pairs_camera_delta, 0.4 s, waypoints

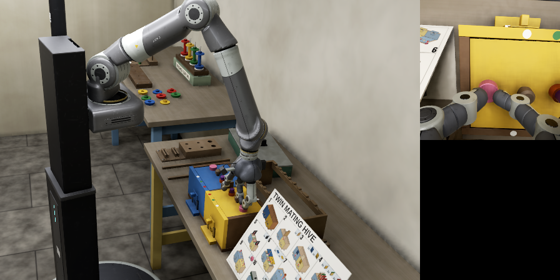R 116 211 1664, -6 90 44, -35 -43 83, 6, tips 0 -15 176, 30 103 173, 0 14 178, -30 103 172. Base. Camera 1083, 6 -90 -44

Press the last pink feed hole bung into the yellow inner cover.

position x=+0 y=+0 z=+0 grip=+20 thumb thumb_x=+0 thumb_y=-11 thumb_z=+0 index index_x=+0 index_y=+21 index_z=-15 middle middle_x=+0 middle_y=+8 middle_z=+0 ring ring_x=+0 ring_y=+21 ring_z=-14 | base forward=+0 left=+0 turn_left=+0.0
